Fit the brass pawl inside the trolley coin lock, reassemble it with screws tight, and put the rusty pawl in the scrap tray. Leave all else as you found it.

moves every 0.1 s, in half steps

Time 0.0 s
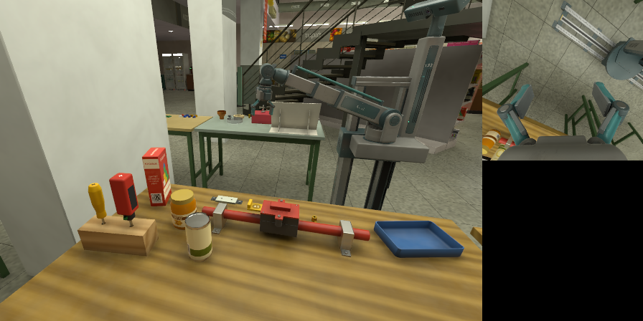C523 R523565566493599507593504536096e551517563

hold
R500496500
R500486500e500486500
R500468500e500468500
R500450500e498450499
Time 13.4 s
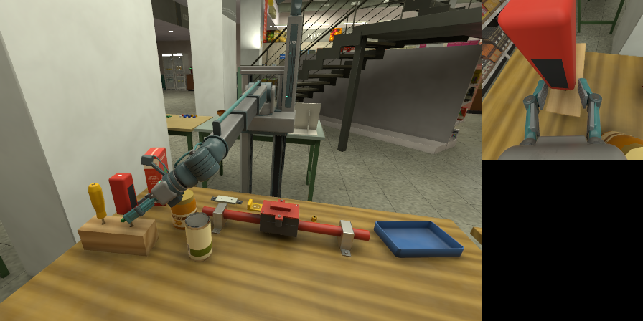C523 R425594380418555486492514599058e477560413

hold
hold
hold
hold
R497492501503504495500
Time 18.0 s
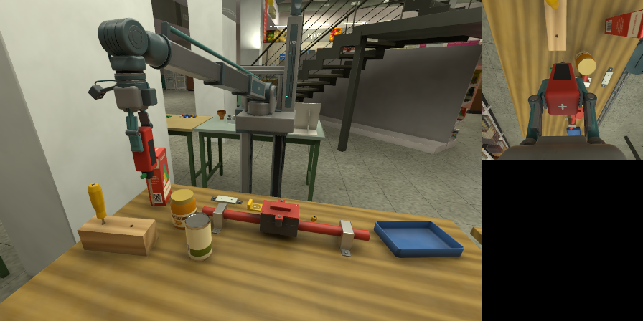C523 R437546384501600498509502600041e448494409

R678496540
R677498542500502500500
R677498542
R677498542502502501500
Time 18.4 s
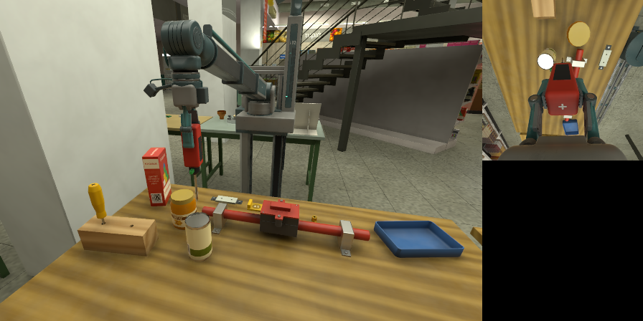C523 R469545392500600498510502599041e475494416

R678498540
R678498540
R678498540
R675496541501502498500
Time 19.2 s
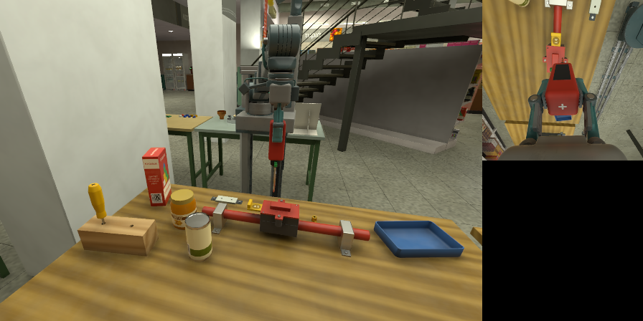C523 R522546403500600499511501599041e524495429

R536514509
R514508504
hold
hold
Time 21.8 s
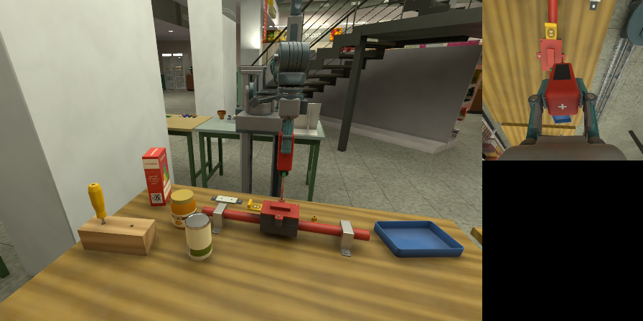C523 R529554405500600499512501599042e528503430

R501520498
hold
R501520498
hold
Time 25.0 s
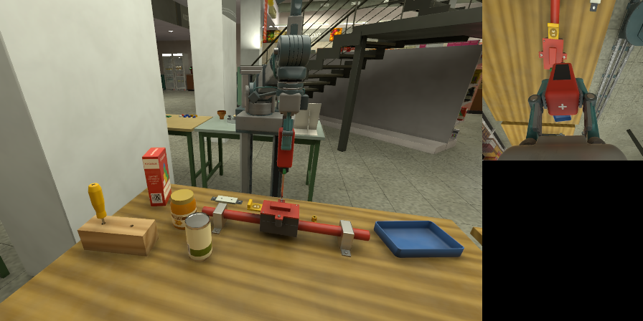C523 R528550403500600500511500599041e527499427

R477488396
R476500394
R484514424
R491524460500500500500
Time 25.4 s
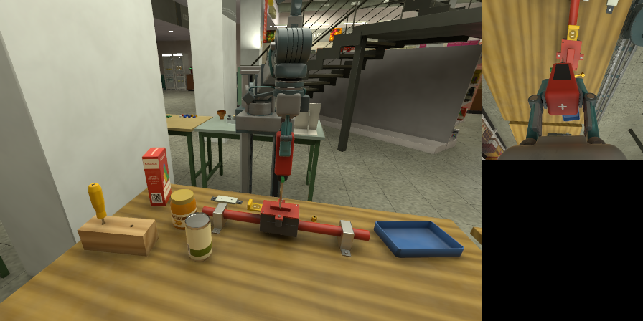C523 R524550386500600500511500599041e524498411

R496522486
R498512499
hold
hold
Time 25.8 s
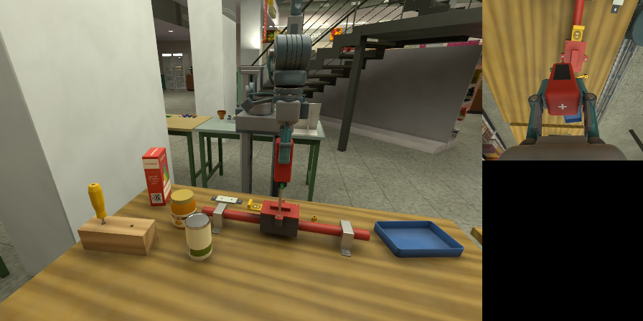C523 R524553385500600500511500599041e524500409

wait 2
R500504500
R500510500
R500514500
R500516500
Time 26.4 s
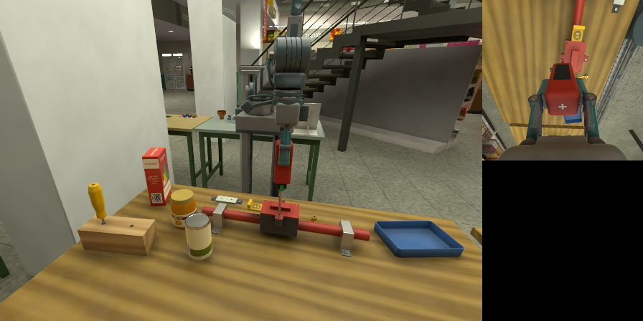C523 R524554385500600500511500599041e523502409

R501516503
R500518500
R500520500
hold
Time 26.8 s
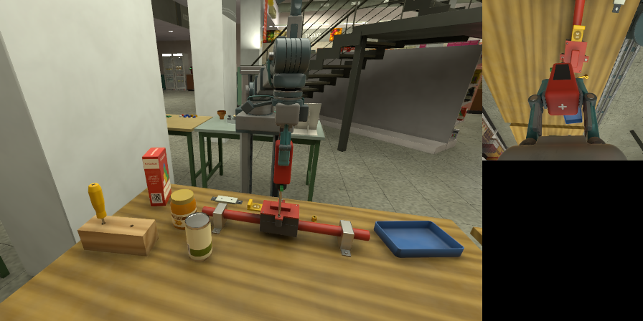C523 R524554385500600500511500599042e523502409

hold
hold
hold
hold
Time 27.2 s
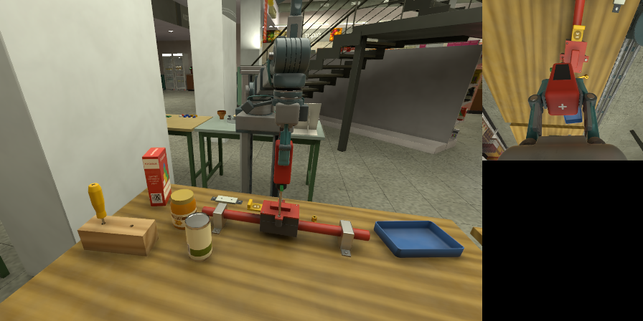C523 R524554385501600500511500599042e523502409

hold
R501520498
hold
hold
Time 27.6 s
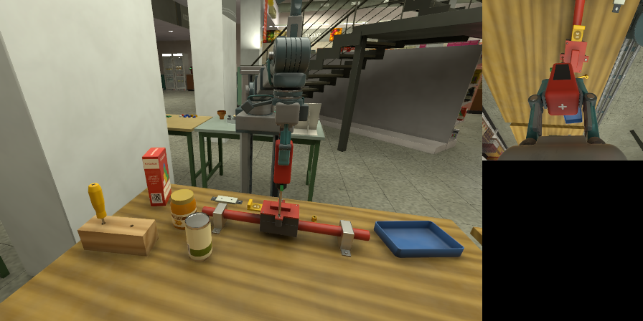C523 R524554385500600500511500599042e524502409

hold
hold
hold
hold
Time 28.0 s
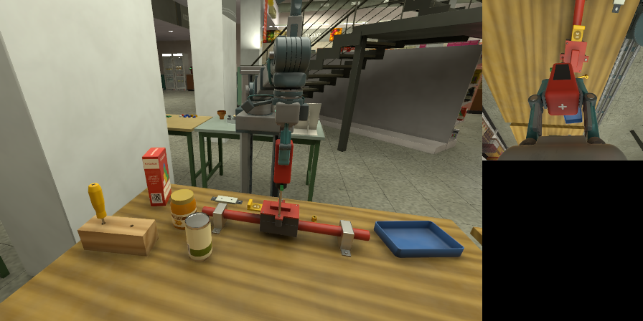C523 R524554385500600500511500599042e524502409

R499520497
hold
hold
R501522498
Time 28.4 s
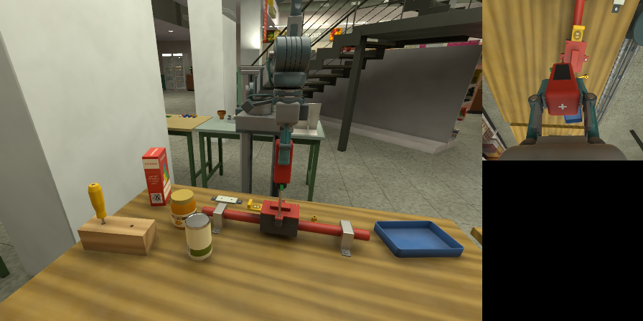C523 R524554385500600500511500599042e523502409

hold
hold
R501522498
hold
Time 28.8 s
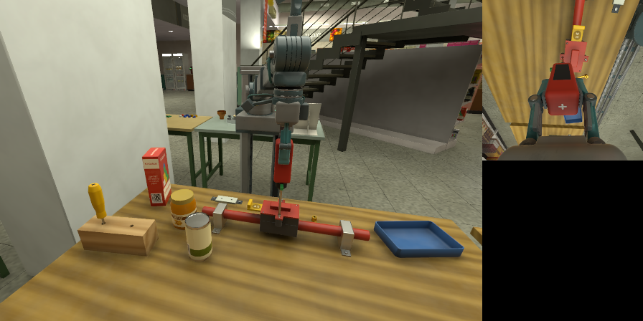C523 R524553385500600500511500599042e524502409

hold
R500522500
hold
R499522497
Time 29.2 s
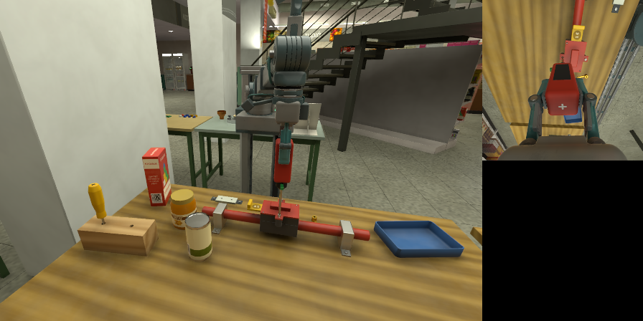C523 R524553385500600500511500599042e524501409

hold
R499520497
hold
R501522498
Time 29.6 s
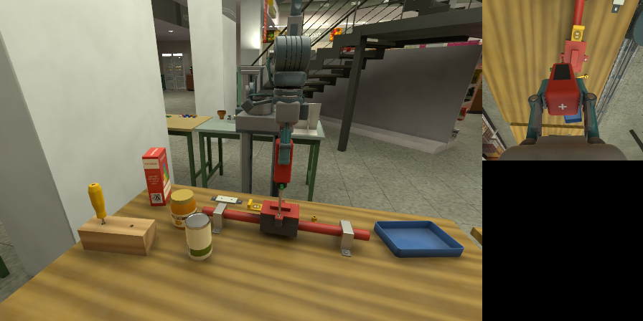C523 R524553385501600500511500599042e523501409

hold
hold
R501512498
R500500500
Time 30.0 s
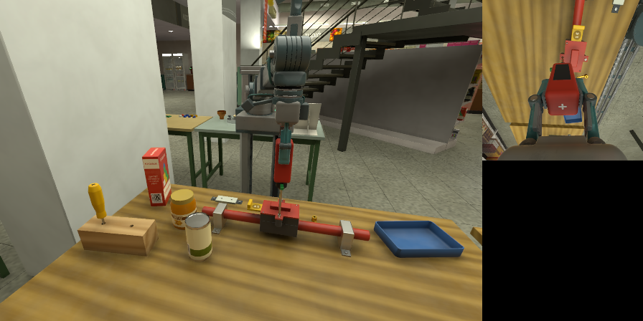C523 R524553385500600500511500599042e524501409

R500486500
R496468502
R480442502
R453426498
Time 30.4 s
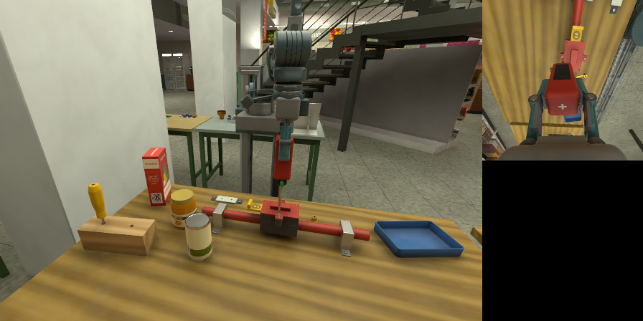C523 R523550385500600500511500599041e523498409

R406442494
R363466490
R334488492
R322496492
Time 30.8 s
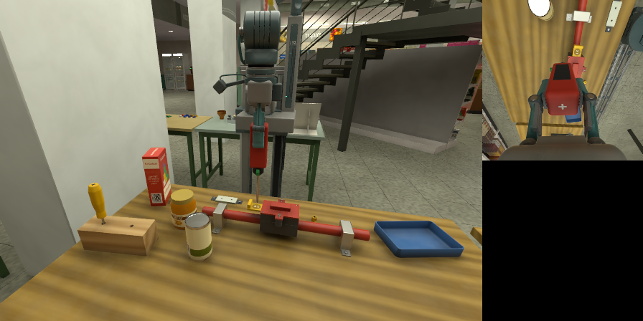C523 R508543384501600500511500599041e506491408

R319498492
R319500492
R320500491
R320500491
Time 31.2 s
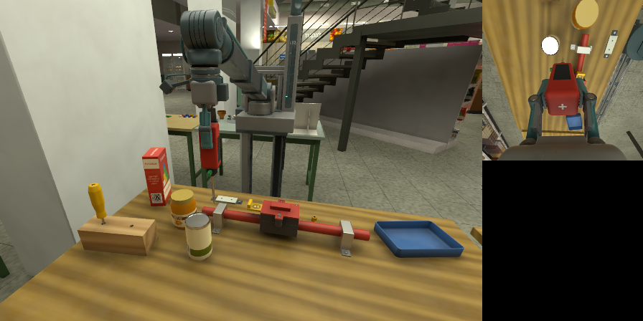C523 R475543382501600500511499599041e479491406

R320498491
R319498492
R319500492
R324502493
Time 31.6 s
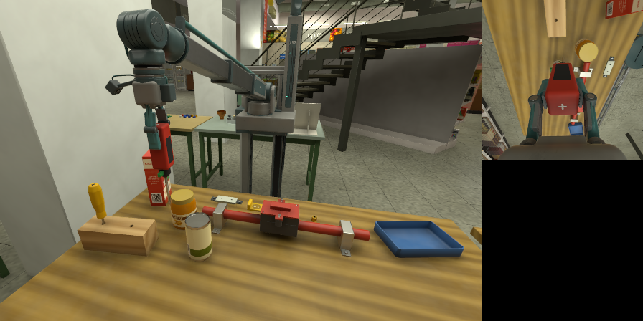C523 R449543381501600500511499599041e453491404

R344516493
R374534494
R420550498
R462560499
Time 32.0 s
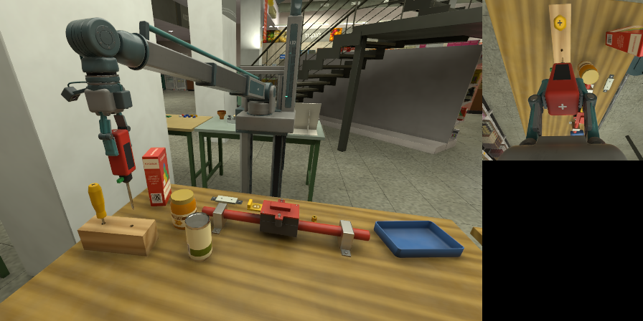C523 R424546380501600500511499599041e432495402

R486560501
R497552501
R499534502
hold
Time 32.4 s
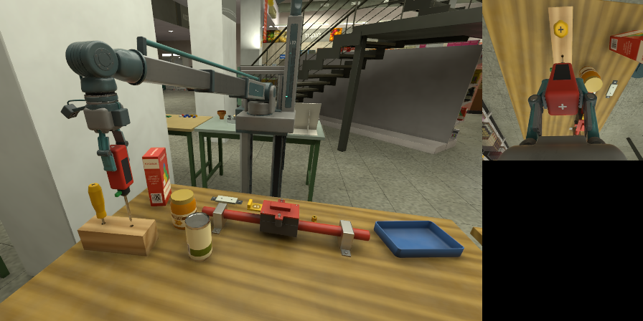C523 R421557380500600500511500599041e431504402

hold
hold
hold
R500510500
R498524499
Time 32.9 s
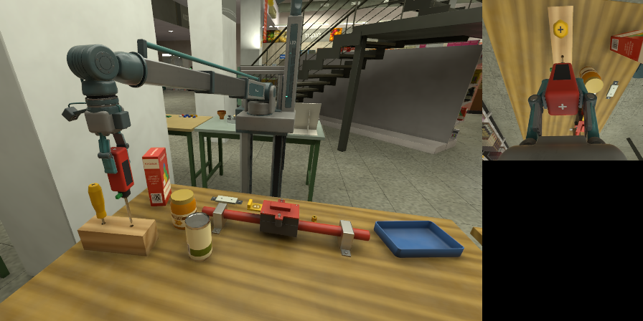C523 R421558380500600500511500599041e431505402

R498548499
R498564499
R500570500
R502566501
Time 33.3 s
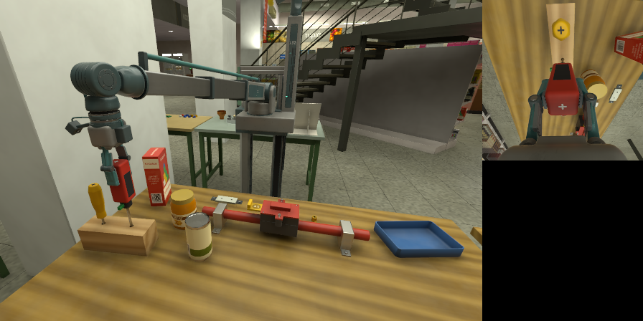C523 R421567380500600500511500599041e430513402

R502552501
R502538501
R500522500
hold
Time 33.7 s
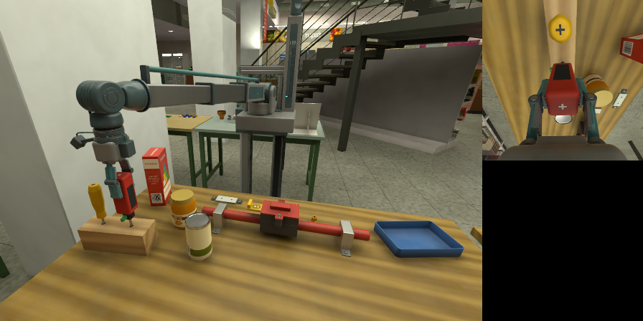C523 R421575380500600500511500599041e431520402

hold
hold
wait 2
R502500501500500500524
hold
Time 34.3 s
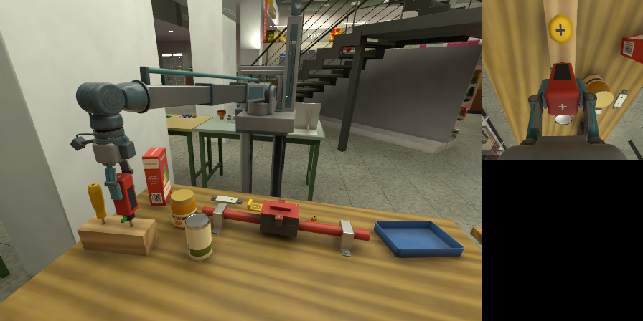C523 R421576380500600500511500599042e431521402

hold
R500498500
hold
hold
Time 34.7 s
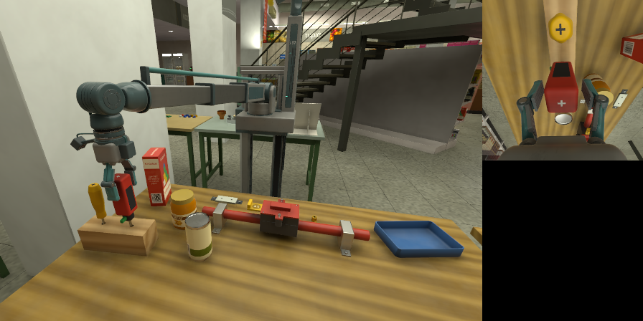C523 R421576380500600500511500599066e431521402

R509494501
R527484497
R558474496500496504511
R592470500497486510500
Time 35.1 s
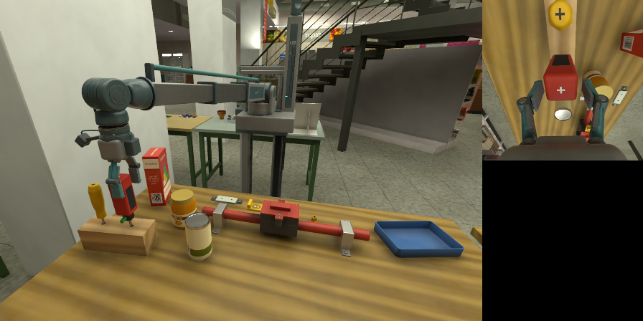C523 R424573379500600500511500599066e434519402

R625482508494468522500
R648504519491450532500
R661522526489436540500
R665532531487430546500
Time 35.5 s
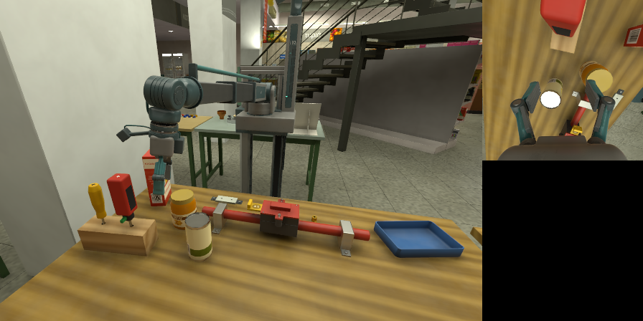C523 R450573382483598493482504598077e462519408

R668534530485428547500
R669534531481428545500
R670532529476428542500
R668532530473428538500
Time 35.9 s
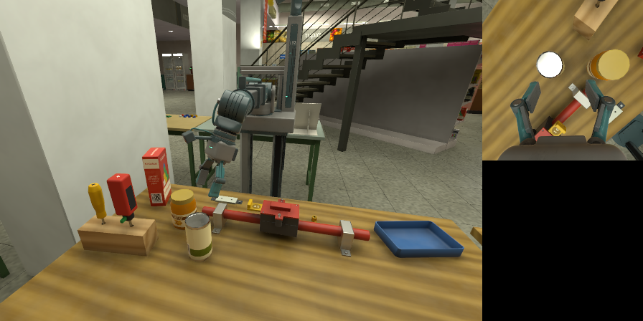C523 R474578386467591475447505585077e496528425

R670534529468428535500
R670532529465428533500
R671532528462428529500
R671532528461428528500
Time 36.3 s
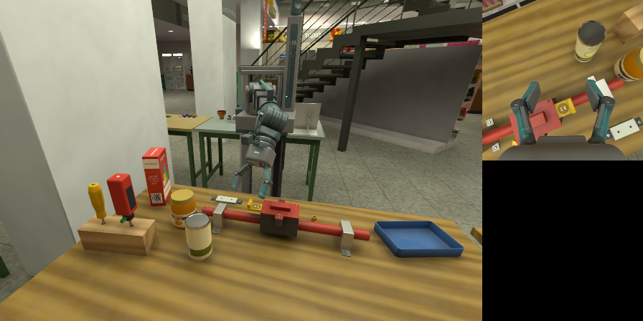C523 R502584391467577445417504556077e521540447

R653536526464436523500
R624544521471448518500
R583550516480464511500
R544552507
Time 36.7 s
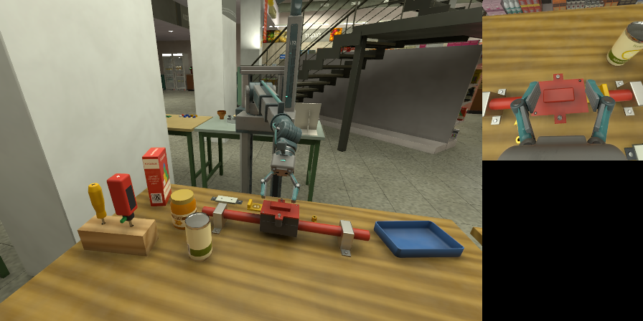C523 R525591395480561423403500525077e534553463

R517542503
R504524500
hold
hold
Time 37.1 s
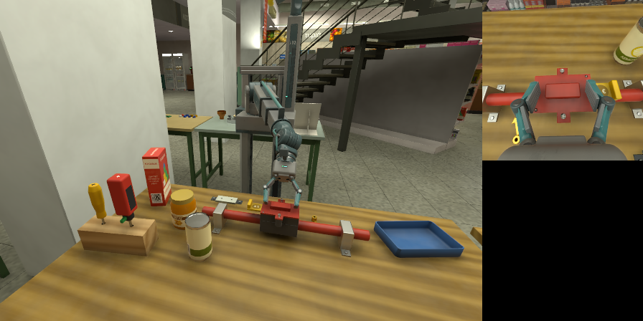C523 R526596395482560422403500523077e535558464

hold
R500502500500500500460
R500500500500500500460
R500500500500500500460
R500500500500500500460
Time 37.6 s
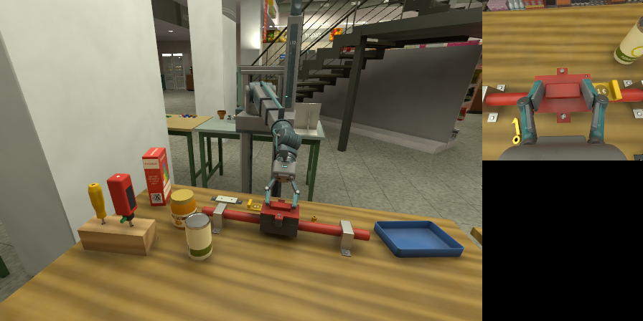C523 R526596395482560422403500523060e535558464

R500500500500500500460
R500500500500500500490
R500500500500500500490
R500496500500500500490
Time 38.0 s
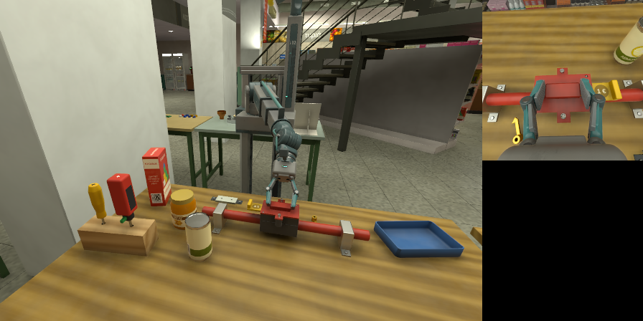C523 R526596395482560422403500523059e535558464

R500492500
R500486500
R500482500
R502472497
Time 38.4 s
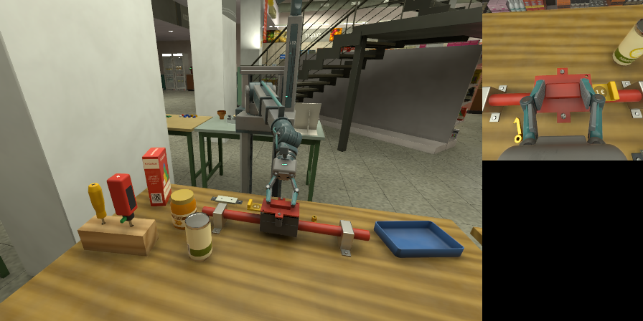C523 R526594395482560422403500523059e535557464

R504464489
R517472459
R531488426
R545504394
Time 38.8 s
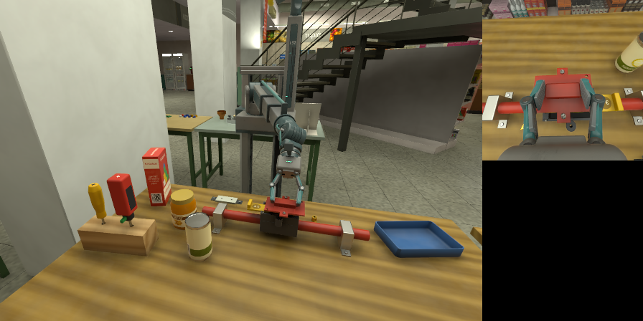C523 R529590388482560422403500523059e537553459

R552512375
R556514368
R556516368
R555528373
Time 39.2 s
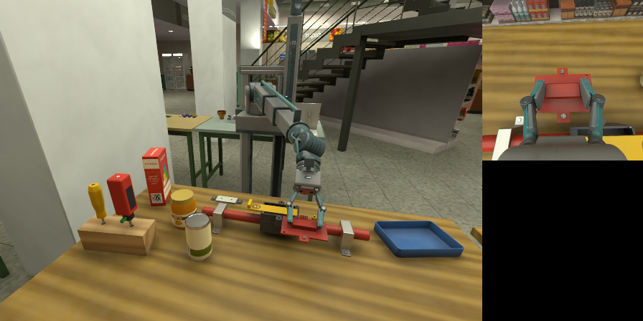C523 R538592366482560422403500523059e545555438

R549544383
R536576414
R522602450
R509606480
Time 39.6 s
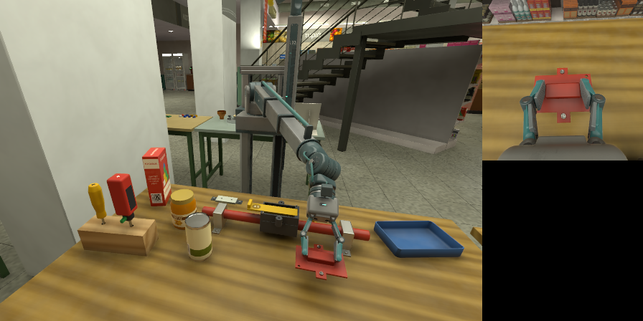C523 R544605353482560422403500523059e551565422

R503594495
R501570498
R500550500
R500530500
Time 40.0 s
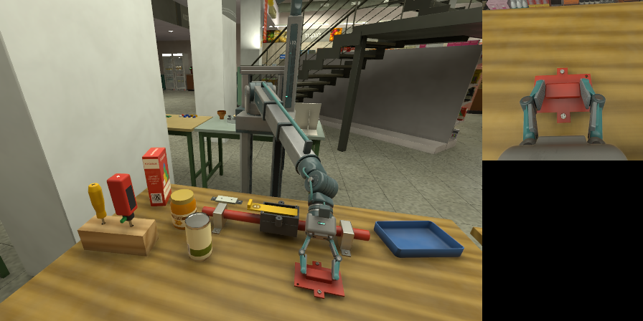C523 R544616352482560422403500523059e551577421

hold
hold
hold
R500500500500500500518
hold
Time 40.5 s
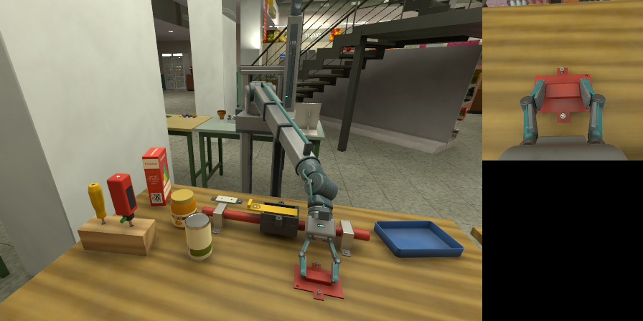C523 R544617352482560422403500523059e551578421

hold
hold
hold
hold
R500496500
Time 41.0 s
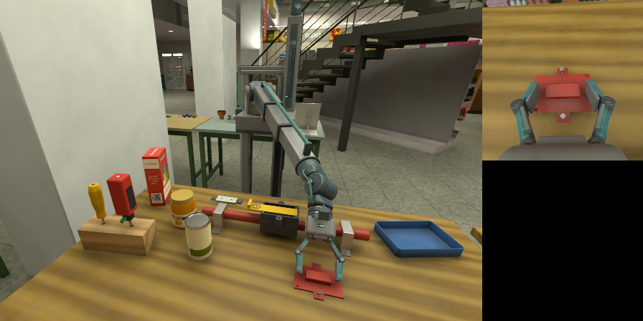C523 R544617352482560422403500523077e551578421

R500480500
R499456502500500500460
R491422511500500500460
R478400526500500500460
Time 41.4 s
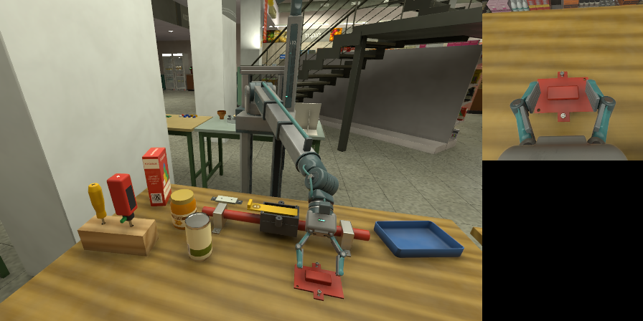C523 R544612352482560422403500523077e551573421

R451406561
R421428597500500500460
R401450623500500500469
R392458631
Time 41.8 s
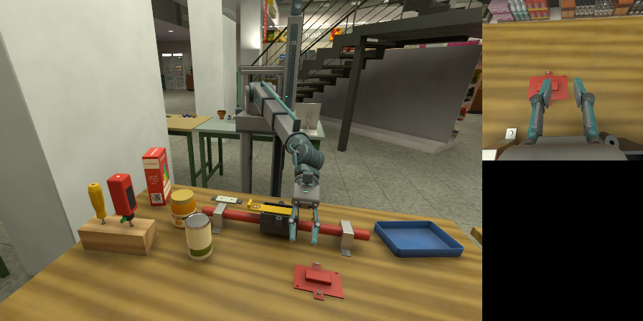C523 R533598365482560422403500523030e541561434

R391462633
R391462633
R392462631
R398468624
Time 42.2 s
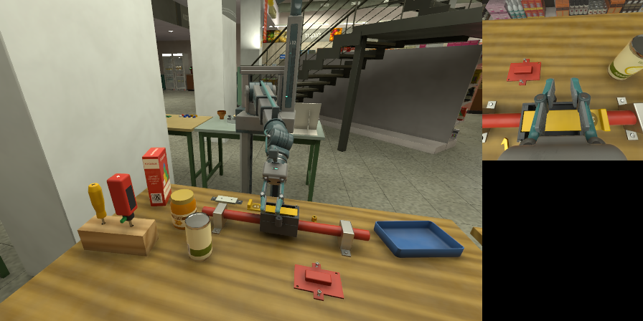C523 R518593385482560422403500523027e525555457

R421490597
R446518566
R471538534
R488544514
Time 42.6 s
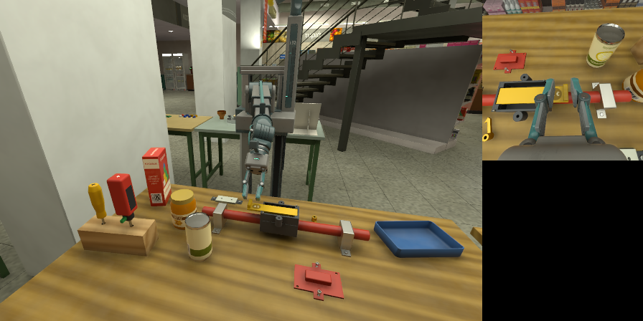C523 R505592401482560422403500523027e516556470

R497530505
R500516500
hold
hold
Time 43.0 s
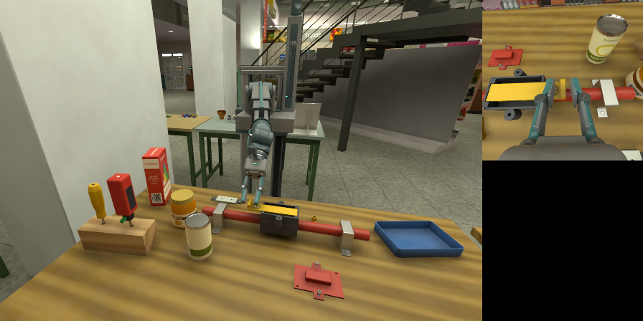C523 R504596401482560422403500523027e516559470

hold
R500500500502500501473
hold
hold
hold
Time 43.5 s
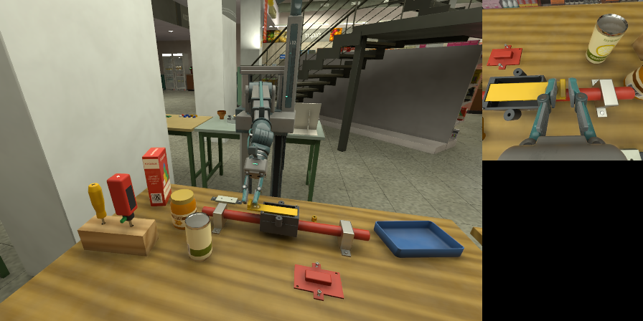C523 R504596401482560422403500523015e516559470

hold
hold
hold
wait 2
R500492500
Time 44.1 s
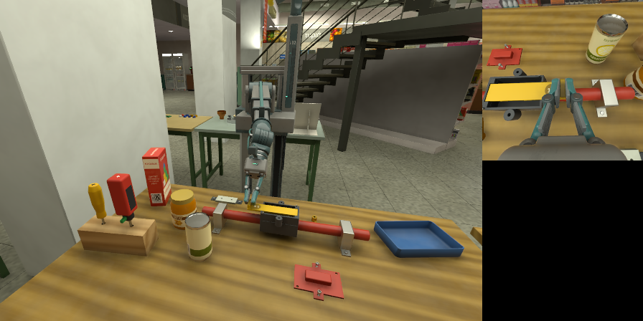C523 R504596401482560422403500523009e516559470

R501482503
R501470505
R503464515
R509474544499500502500
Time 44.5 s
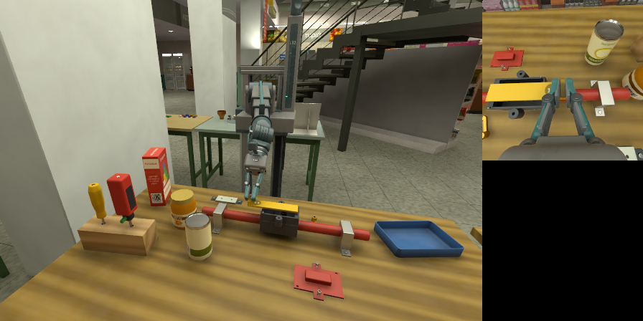C523 R504593402482560422403500523009e516555471

R516490576500500504500
R519516599501500505500
R520542602501500505500
R512576574
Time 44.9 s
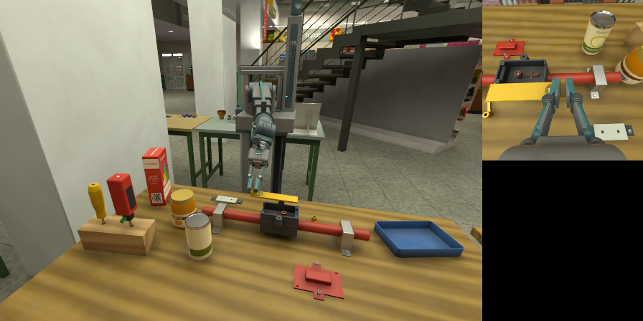C523 R507593416480560423403497523009e519556484

R508600542
R503600515502500501500
R502586504
R502564501
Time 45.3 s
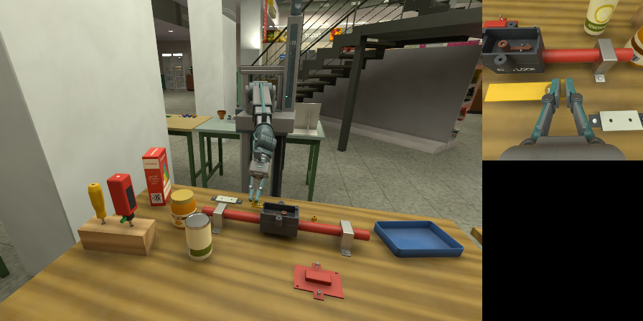C523 R508607421479560423403496523009e520569489

R502546501
R500528500
hold
hold
